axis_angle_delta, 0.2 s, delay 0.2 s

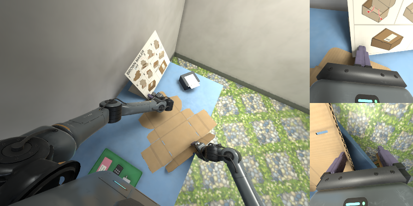R 346 -231 812, 3 6 -100, -46 -88 -6, 94. L 527 253 837, 20 80 -56, 97 -23 1, 0. Base. Camera 210 27 1673, 32 18 -93, 49 -87 0

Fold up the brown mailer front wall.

right position: -1.0 -1.6 -1.2; rotation: -0.85 0.48 -0.21 4.5
left position: -0.3 2.0 -0.8; rotation: 0.32 0.39 0.86 0.7; gripper: 0.0
base: 0.0 0.0 0.0
